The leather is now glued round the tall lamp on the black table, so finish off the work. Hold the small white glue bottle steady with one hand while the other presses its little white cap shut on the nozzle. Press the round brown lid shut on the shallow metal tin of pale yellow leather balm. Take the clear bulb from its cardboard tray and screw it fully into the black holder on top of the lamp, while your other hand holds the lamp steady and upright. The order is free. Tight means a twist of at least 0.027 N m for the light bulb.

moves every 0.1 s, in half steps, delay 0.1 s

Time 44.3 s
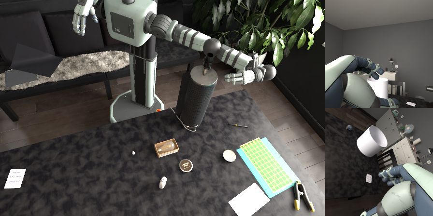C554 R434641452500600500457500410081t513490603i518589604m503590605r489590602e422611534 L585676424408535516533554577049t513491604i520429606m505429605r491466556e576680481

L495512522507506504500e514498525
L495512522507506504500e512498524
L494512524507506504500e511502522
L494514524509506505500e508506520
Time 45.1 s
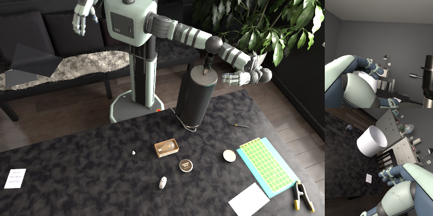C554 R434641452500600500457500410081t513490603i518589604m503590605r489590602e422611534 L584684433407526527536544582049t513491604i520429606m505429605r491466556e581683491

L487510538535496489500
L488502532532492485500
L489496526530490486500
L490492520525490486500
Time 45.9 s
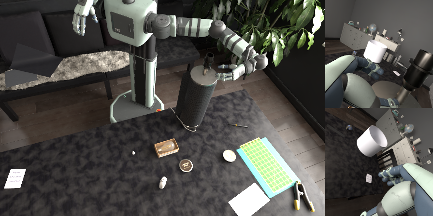C554 R434641452500600500457500410081t513490603i518589604m503590605r489590602e422611534 L581685443409529530531502595049t513491604i520429606m505429605r491466556e585673512

hold
hold
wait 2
L497498505
L496496507
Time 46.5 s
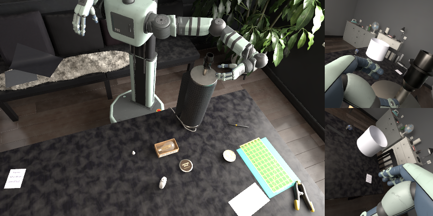C554 R434641452500600500457500410081t513490603i518589604m503590605r489590602e422611534 L581685443409530529530500595049t513491604i520429606m505429605r491466556e585672513

hold
hold
hold
Le499494497
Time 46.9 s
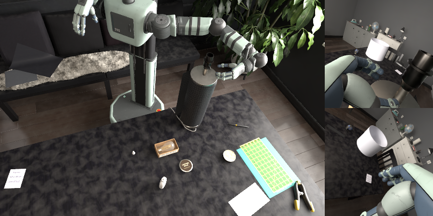C554 R434641452500600500457500410081t513490603i518589604m503590605r489590602e422611534 L581685443409530529530500595049t513491604i520429606m505429605r491466556e585672513

Le498486499
Le497482496
hold
Le497484492
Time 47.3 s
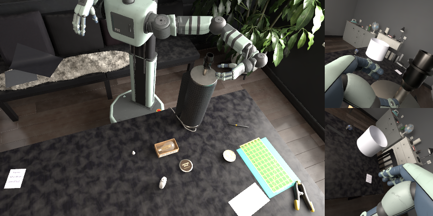C554 R434641452500600500457500410081t513490603i518589604m503590605r489590602e422611534 L581685443409529529530500595049t513491604i520429606m505429605r491466556e585669513

hold
Le497482485
hold
hold
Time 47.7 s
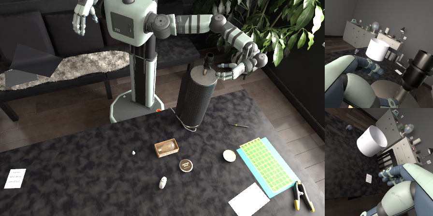C554 R434641452500600500457500410081t513490603i518589604m503590605r489590602e422611534 L581685443409529529530500595049t513491604i520429606m505429605r491466556e584666512

hold
hold
L479510510500502500500t500498500i500502500m500503500
L457522514t500494500m500502500
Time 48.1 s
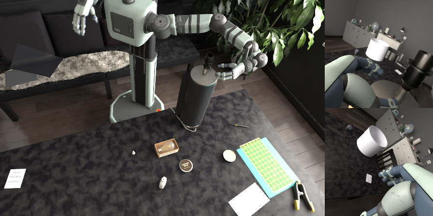C554 R434641452500600500457500410081t513490603i518589604m503590605r489590602e422612534 L579686444409529529531500595049t513491604i520430606m505430605r491466556e584665513

L439522518t501482498i500508500m500508499r500500498
L435514521t500499500i500502500m500501500r501500500
L444508521
L458502517t499508501r500500501
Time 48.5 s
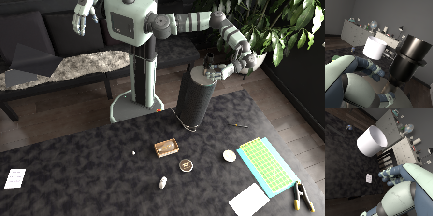C554 R434641452500600500457500410081t513490603i518589604m503590605r489590602e422612534 L568689447409529530531500595036t513483604i520434606m505434605r492466555e584666520

L478500509
hold
hold
hold
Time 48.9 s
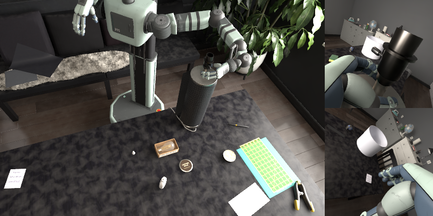C554 R434641452500600500457500410081t513490603i518589604m503590605r489590602e422612534 L564690448409529530531500595043t513488605i520433606m505432605r492466556e584667524

L498496504t500497500i500502500m500502500
Lt500494500i500505500m500505500
L498494504t500494500i500505500m500505500
L499492502t500495500i500506500m500505500
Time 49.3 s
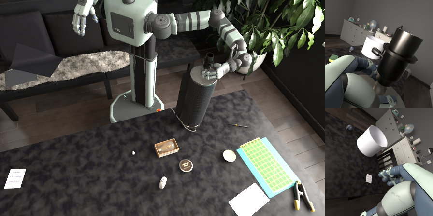C554 R434641452500600500457500410081t513490603i518589604m503590605r489590602e422612534 L564689448409529530531500595035t513484605i520437606m505436605r492466556e584667524

L499486502t500495500i500506500m500505500
L499482502t500495500i500506500m500505500
L498476504t500495500i500506500m500505500
L498472504t500495500i500506500m500505500
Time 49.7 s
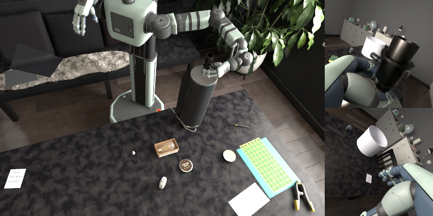C554 R434641452500600500457500410081t513490603i518589604m503590605r489590602e422612534 L564686448409529530531500595023t512479605i520444606m505442605r492466556e584666525

L498470504t500499500i500506500m500505500
L498474504m500505500
L498474504497500501500t502498499i501501499m500505500
L496474507m500505500
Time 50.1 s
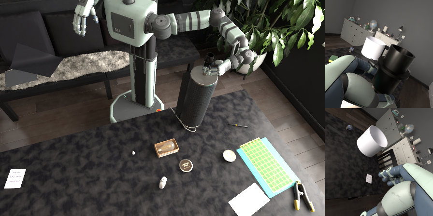C554 R435641452500600500457500410081t513490603i518589604m503590605r489590602e422612534 L565683447409528530531498595022t510482605i518447606m505448605r492466556e584665525

Lt503487497i501507498m500504498
L498476508t505469490i500516495m499512494r500500498
Lt507456478i498523490m499518488
L500486504495500497500t509455474i497525488m499521487r500500497
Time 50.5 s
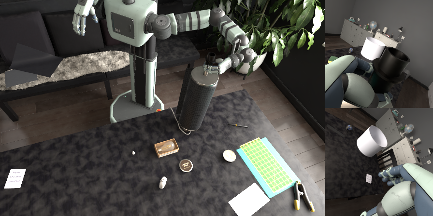C554 R434641452500600500457500410081t513490603i518589604m503590605r489590602e422611534 L565681448409528530531499595013t509475603i519449605m505451605r492466555e584665526

Lr500500498
Lt510461476r500499498
Lt509462477m499516490
Lr500500498
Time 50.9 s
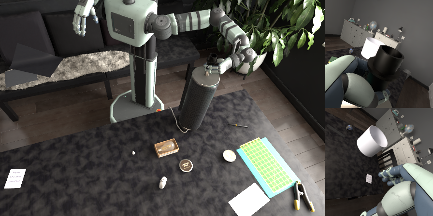C554 R435641452500600500457500410081t513490603i518589604m503590605r489590602e422611534 L565681447409528530531499595007t509472602i519450604m505454603r491464551e584665526

Lt509462477r500499498
L498490504495500497500
hold
hold
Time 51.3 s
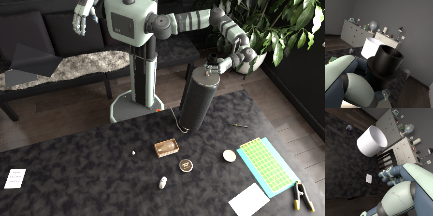C554 R435641452500600500457500410081t513490603i518589604m503590605r489590602e422611534 L565681447409529530531499595006t509471602i519450604m506454603r491462549e584664525

hold
hold
hold
hold
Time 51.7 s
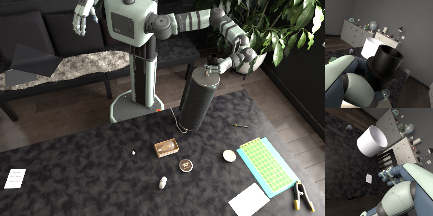C554 R435641452500600500457500410081t513490603i518589604m503590605r489590602e422611534 L565681447409529530531499595006t509471602i519450604m506454603r491462549e584664525

hold
hold
L497484505
L497476505494500499500t511457469i496526486m498519487r500501499
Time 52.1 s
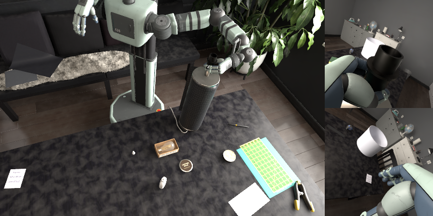C554 R435641452500600500457500410081t513490603i518589604m503590605r489590602e422611534 L565681447409529530531499595006t509471602i519450604m506454603r491462549e584664525

L496468507t512456467i495527485m498520486
L495462506t512456466i496527485
L490456506
L485452503r500501499
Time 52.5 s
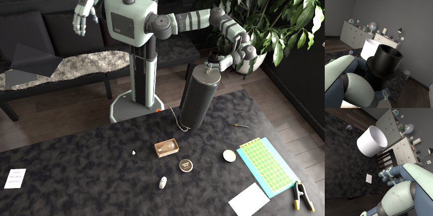C554 R435641452500600500457500410081t513490603i518589604m503590605r489590602e422611534 L564675447409529529531500595005t509471601i519451603m505455603r491462549e583664526

L471452499
L461456493
L447462489
L438472486
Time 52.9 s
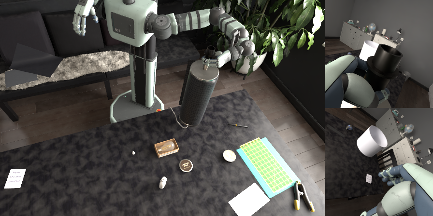C554 R435641452500600500457500410081t513490603i518589604m503590605r489590602e422611534 L558669446409529529531500595005t510471601i518451603m505456603r491462548e583663526

L427480485e507526481
R496500507 L420484481e510530476
L414484479e506524471
L413486478e503516468
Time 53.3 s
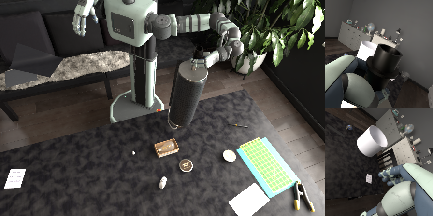C554 R435641452500600500457500410081t513490603i518589604m503590605r489590602e422611534 L541668440409529530531500595005t510471601i518451603m505456603r491462548e585669522

L408488478e503514463
L406488477
L404488478
L406486477
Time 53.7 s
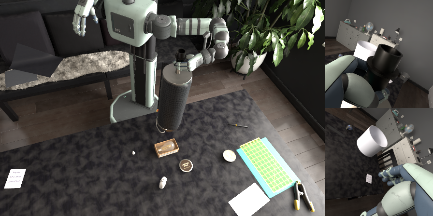C554 R435641452500600500457500410081t513490603i518589604m503590605r489590602e421611534 L524668435409530530531500595005t510471601i518451603m505456603r491462548e585672516

L406488477
L406488477497498501500
L406488477
L406486477
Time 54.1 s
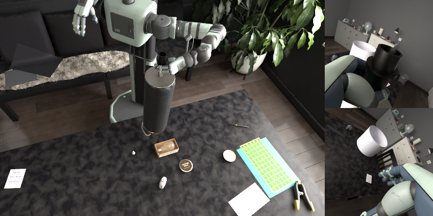C554 R434641452500600500457500410081t513490603i518589604m503590605r489590602e422611534 L502668428409529529531500595005t510471601i518451603m505456603r491462548e583674500

L408486478
L408486478
L405486479
L408484478
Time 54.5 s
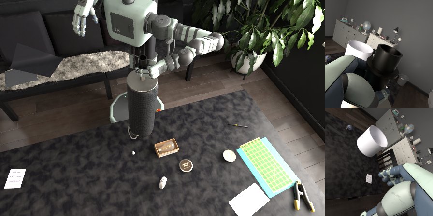C554 R434641452500600500457500410081t513490603i518589604m503590605r489590602e422611534 L484668422409529529531500595005t510471601i518451603m505456603r491462548e579675488

L408484478496500500500
L412486479
L415488481
L421486482
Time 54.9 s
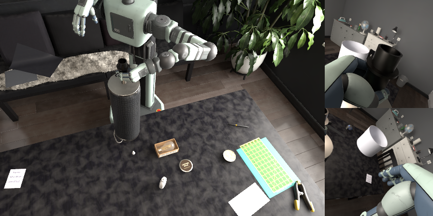C554 R434641452500600500457500410081t513490603i518589604m503590605r489590602e422611534 L465668416409530530531500595005t510471601i518451603m505456603r491462548e569677471

L429488486
L437488488
L442490491e449504458
L448490491e450506466
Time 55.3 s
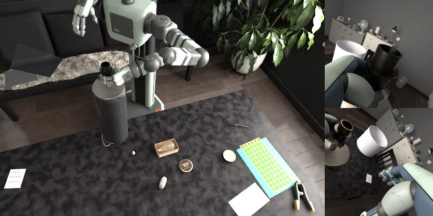C554 R434641452500600500457500410081t513490603i518589604m503590605r489590602e422611534 L449669411409530529531500595005t510471601i518451603m505456603r491462548e555678458

L456494493
L462494494
L471494496
L478496500
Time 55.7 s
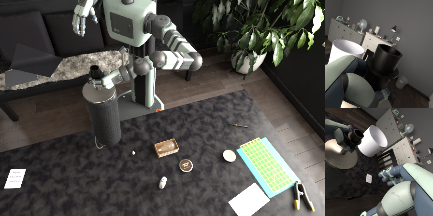C554 R434641452500600500457500410081t513490603i518589604m503590605r489590602e422611534 L440672408409530530531500595005t510471601i519451603m505456603r491462548e548680453

L487498503
L495498506
L501490507497500501500
hold
